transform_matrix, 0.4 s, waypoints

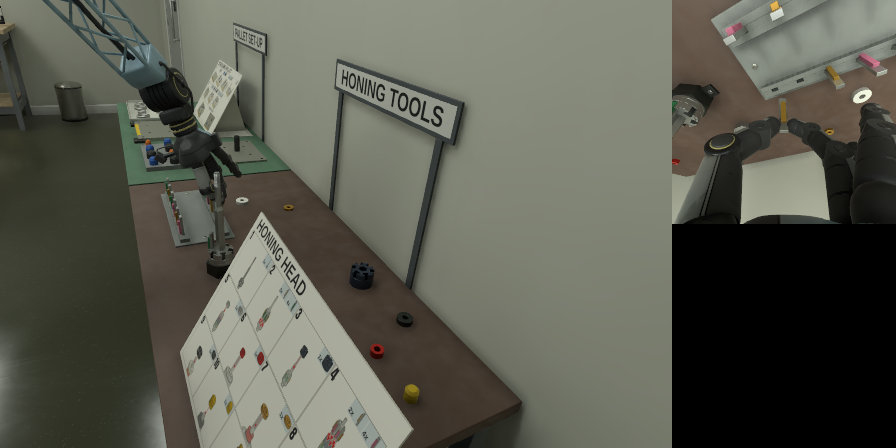R 761 -91 113, 24 -30 -92, 87 48 7, 7, tips 0 -16 175, 30 106 171, 0 13 177, -30 104 172. Camera 15 -759 580, 80 36 -48, 45 -89 9
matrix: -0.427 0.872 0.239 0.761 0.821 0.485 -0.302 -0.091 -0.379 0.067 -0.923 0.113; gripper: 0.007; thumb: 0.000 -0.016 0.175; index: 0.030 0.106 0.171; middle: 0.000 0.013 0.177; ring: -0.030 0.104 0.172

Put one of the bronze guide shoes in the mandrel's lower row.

matrix: 0.168 0.986 0.023 0.737 0.947 -0.155 -0.280 -0.141 -0.273 0.069 -0.960 0.122; gripper: 0.000; thumb: 0.000 -0.007 0.172; index: 0.030 0.107 0.170; middle: 0.000 -0.002 0.171; ring: -0.030 0.096 0.175
